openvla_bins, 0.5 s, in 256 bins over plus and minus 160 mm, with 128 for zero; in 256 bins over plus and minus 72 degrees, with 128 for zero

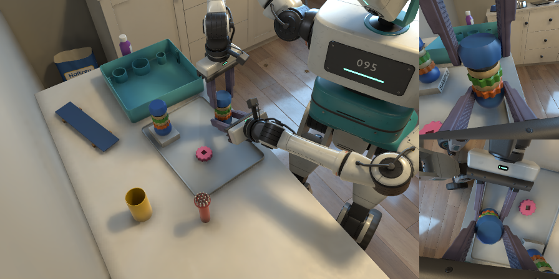R 37 -127 1133, 7 63 77, -76 53 -36, 55. L 43 -71 1206, -49 -23 84, 80 -50 33, 57. Base. Camera 946, -7 -63 -77

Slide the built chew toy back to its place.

128 128 128 128 128 128 99 128 128 128 128 128 128 171 128 128 128
